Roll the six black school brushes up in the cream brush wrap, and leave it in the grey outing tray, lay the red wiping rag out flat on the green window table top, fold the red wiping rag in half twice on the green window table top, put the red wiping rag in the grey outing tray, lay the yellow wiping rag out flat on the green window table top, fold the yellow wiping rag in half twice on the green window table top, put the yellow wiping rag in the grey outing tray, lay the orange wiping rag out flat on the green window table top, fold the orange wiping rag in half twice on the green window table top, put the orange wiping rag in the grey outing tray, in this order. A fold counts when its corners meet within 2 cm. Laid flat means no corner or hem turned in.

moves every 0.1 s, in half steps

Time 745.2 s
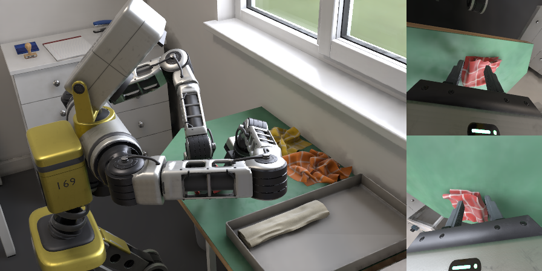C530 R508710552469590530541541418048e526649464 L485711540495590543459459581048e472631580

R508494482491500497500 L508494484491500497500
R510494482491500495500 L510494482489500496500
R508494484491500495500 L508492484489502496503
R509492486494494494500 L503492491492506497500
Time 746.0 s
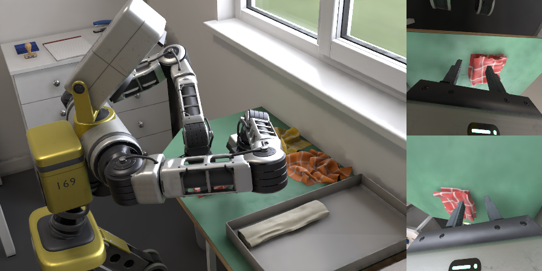C530 R512706546475595519553529421045e526644464 L486707538500595531470471591055e470630586

R515484482496484492500 L496486511493516502500
R517482481496486492500 L495488515492516504500
R517480481496486492500 L495490520492518504505
R518478479497486490500 L495492520490518503500
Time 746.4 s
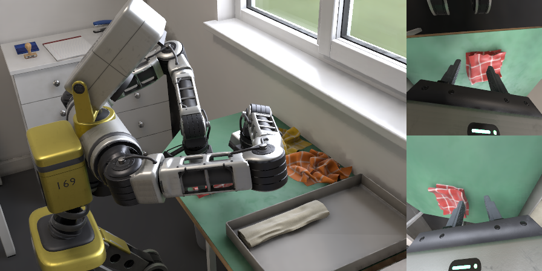C530 R516702541479597514563524426045e525641463 L485704541502597525482476595060e468629593

R519476477497484490500 L495492521490516503500
R520474477496484492500 L494494523492516504500
R520476477496486492500 L496494524493516502504
R520476477496486492500 L496496524493516502500e479494537
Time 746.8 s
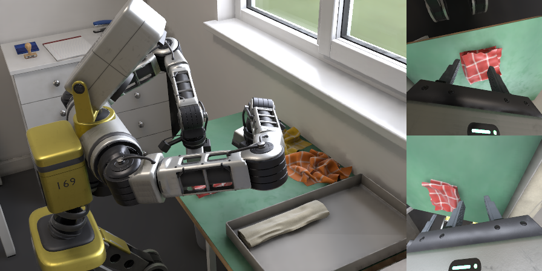C530 R520697536484598509572518433045e525638460 L484703546503598519494482598064e464630602

R519474477496486492497 L494498523492516504500
R518472479496486492500 L495498526492516504500
R517474481496484492500 L496500524490518503505
R517474481496484492500 L496500524490518503500
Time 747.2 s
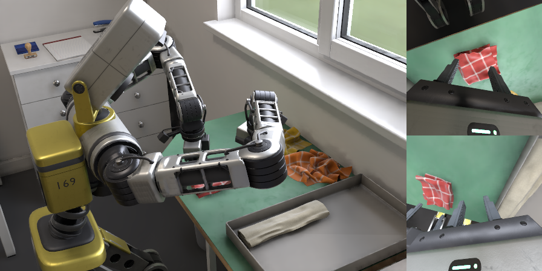C530 R524691532489599505580512442042e524635457 L483702551503599512507488599069e459630610

R517476481496486492500 L495500521492516504500
R515478482497486490500 L497500520493516502500
R512480483497486490500 L498500518493516502504
R511480485496484492500 L496500518492516504500
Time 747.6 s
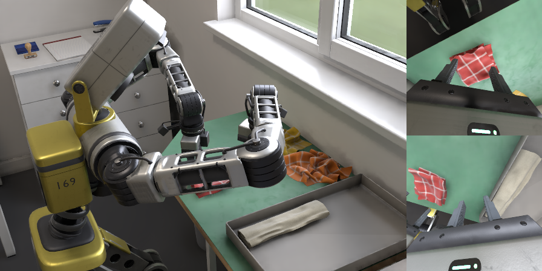C530 R527687528495600502587506451042e523633455 L483702555502600506520494598073e454632616

R513482487496484492500e495484496 L497500516492516504500
R510486491496486492500 L498500512492516504500
R507488492496486492500 L499500510493516502500
R504494495 L500500506496510501500
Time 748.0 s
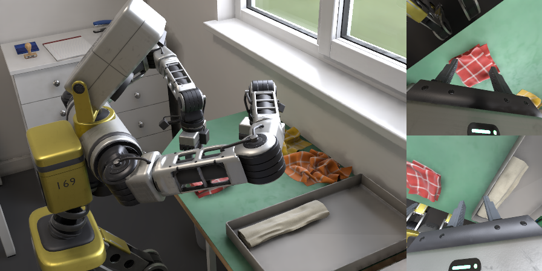C530 R529684526500600500592500460042e522630455 L482702558500600500531499595073e451634621

R501498498 L499502502497504501503
L500500500
hold
hold
hold
